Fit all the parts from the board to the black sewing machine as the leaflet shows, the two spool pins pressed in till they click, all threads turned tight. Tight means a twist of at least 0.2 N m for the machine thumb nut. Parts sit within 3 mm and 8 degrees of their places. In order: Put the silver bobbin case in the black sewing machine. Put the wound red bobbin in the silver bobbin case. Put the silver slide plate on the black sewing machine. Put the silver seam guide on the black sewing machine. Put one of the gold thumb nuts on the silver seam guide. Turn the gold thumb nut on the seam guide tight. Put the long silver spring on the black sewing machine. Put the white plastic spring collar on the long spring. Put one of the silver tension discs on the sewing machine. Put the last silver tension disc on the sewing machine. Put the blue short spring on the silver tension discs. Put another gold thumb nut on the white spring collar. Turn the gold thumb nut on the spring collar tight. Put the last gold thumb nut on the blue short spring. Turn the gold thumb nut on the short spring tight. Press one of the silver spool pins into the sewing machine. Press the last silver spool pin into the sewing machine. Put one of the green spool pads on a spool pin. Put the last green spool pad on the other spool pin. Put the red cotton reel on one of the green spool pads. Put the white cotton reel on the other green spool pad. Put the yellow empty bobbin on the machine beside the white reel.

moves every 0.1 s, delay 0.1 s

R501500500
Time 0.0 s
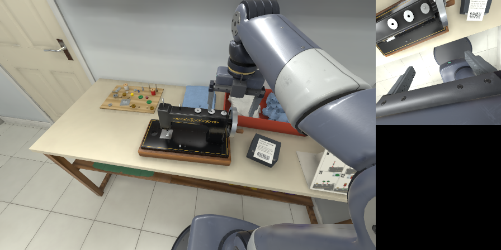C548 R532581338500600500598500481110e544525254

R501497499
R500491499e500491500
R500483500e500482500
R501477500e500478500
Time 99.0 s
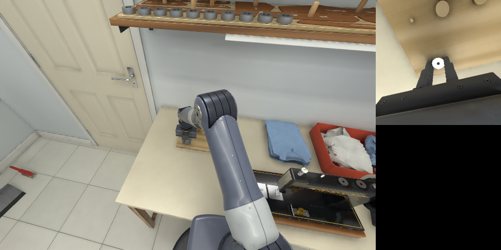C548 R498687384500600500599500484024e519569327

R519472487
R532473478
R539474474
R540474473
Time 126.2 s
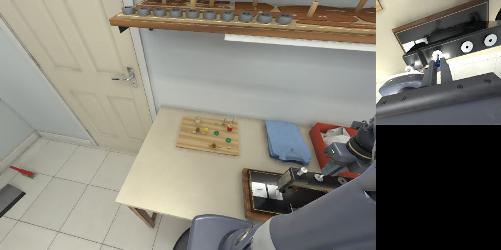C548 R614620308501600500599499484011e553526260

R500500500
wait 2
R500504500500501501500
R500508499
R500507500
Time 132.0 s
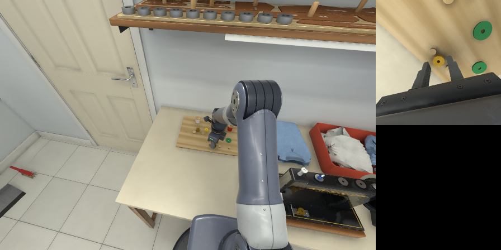C548 R538686378500600500557500582037e541561326

hold
R500499499
R501499499500500500482
hold
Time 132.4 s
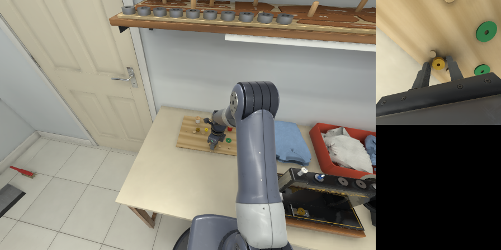C548 R537687378500600500557500582037e541561326

hold
hold
R500497499
R501486498
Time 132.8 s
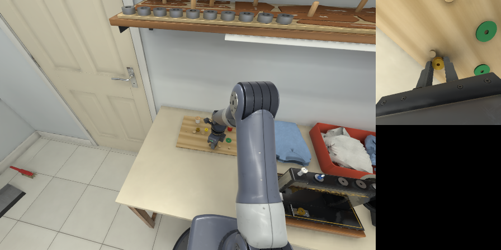C548 R538687378500600500557500582025e541561326

R504474495500502500500
R514467483500507500500
R524465472500513500500
R529464466500515500500
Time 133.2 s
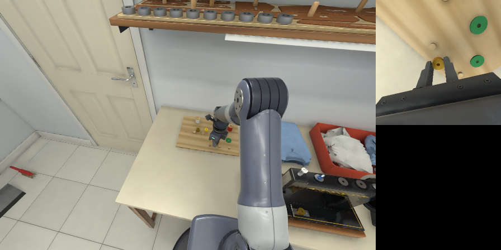C548 R542676374500600500562500578025e544551317

R530464465499516500500
R529465466499516500500
R529465466500516500500
R529464465500516499500
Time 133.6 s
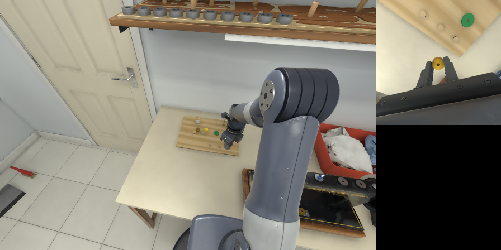C548 R554661359499600500579500561025e550538300

R529465466499515499500
R529464466499515500500
R529464466499516500500
R528464467499516500500
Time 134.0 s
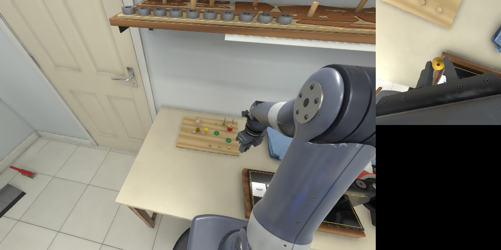C548 R565647347500600500590500544025e552531286

R529463467500516500500
R529463468500516500500
R528462469499516499500
R527461469499516499500
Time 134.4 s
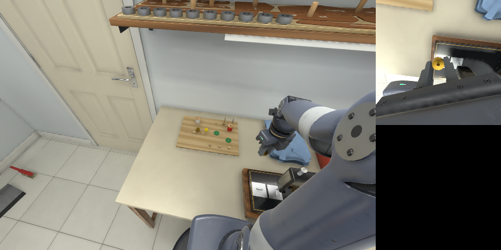C548 R579630331499600501598501518025e549526263

R527461470499515500500
R527463470499515500500
R526468470499515500500
R522481474500512499500
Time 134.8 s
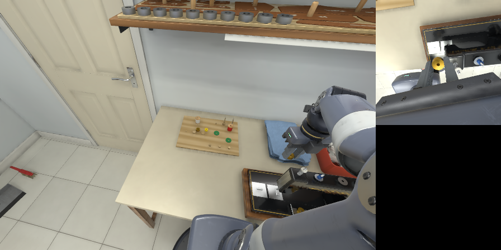C548 R589615320499600500600501498025e545525255

R517493481500508499500
R511499489499504500500
R507500494499502500500
hold
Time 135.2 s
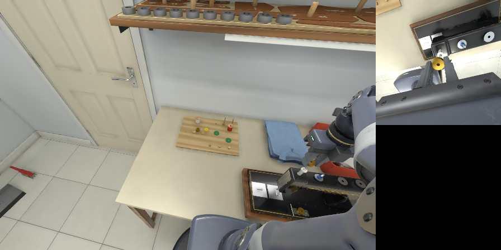C548 R596610311500600500599500484025e542525251

hold
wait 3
R500500501
hold
hold
